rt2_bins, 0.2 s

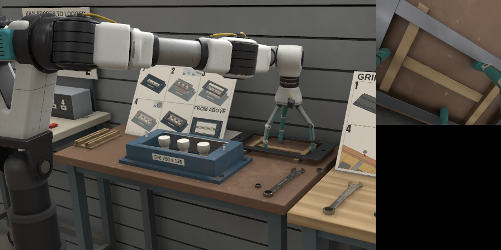R 677 -453 867, 1 7 -100, 12 99 7, 143, tips 0 -96 197, 53 44 206, -52 43 206. Base. Camera -872 -963 1467, 83 47 -30, 47 -88 -6

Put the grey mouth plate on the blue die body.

0 128 128 128 128 128 128 0 128 125 126 136 133 119 120 133 119 128 128 128
